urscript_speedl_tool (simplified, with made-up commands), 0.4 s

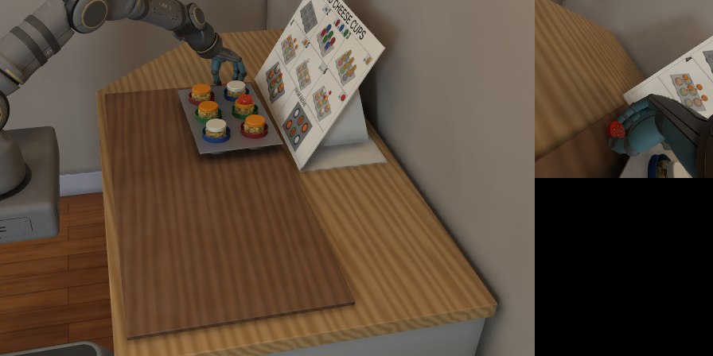R -76 765 1489, 0 100 0, 86 0 51, 24, tips 13 20 104, 18 57 105, 4 57 105. Base. Camera 788, 2 57 82, 100 -3 0

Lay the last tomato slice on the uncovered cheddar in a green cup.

speedl(in_tool([-0.034, -0.028, -0.146, 0.00, 0.00, -0.14]), a=5)
rq_move(228)
set_thumb([0.000, 0.000, 0.000])
set_index([0.000, 0.000, 0.000])
set_middle([0.000, 0.000, 0.000])
set_base([0.000, 0.000, 0.000])
